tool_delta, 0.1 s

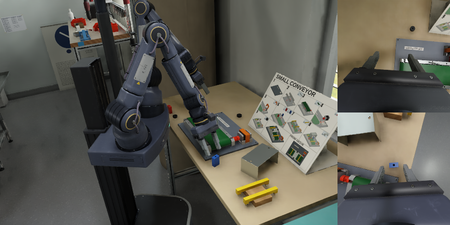R 113 714 958, 28 89 -37, -79 0 -61, 54. L 123 614 1376, 44 89 15, 33 0 -95, 82. Base. Camera 789, -5 47 88, 99 11 0

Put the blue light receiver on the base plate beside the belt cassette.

R498500522 L500500500 B500500500
